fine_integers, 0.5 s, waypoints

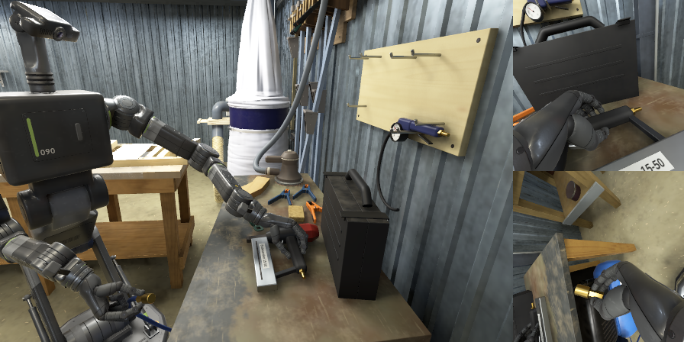R 470 -12 -5, 53 84 -12, 45 -40 -80, 9, tips 15 36 123, 23 60 125, 6 60 125, -10 43 56, -22 42 51. L 683 357 29, 56 -12 -82, -67 -65 -36, 27, tips 19 -31 123, 26 -74 125, 5 -72 125, -12 -70 121, -27 -71 109. Camera 1042 -242 522, -61 72 -33, 76 64 0
47038,-1162,-511,-17712,-575,-8844,939,1504,3578,12297,2341,6000,12475,594,6035,12509,-987,4319,5601,-2201,4206,5069,68344,35744,2885,-25883,12361,-8758,2692,1882,-3109,12341,2628,-7420,12509,462,-7182,12461,-1179,-7032,12142,-2750,-7090,10912

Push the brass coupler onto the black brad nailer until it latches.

49928,-206,6599,-18158,-4881,-8638,0,2305,8486,8792,1836,2911,10778,404,3028,10512,-1002,4300,5591,-2157,4213,5096,68364,35542,3010,-25802,12311,-8776,1275,2366,-8290,8711,2045,-4072,11286,471,-5481,11842,-1145,-6129,11883,-2640,-6812,10911
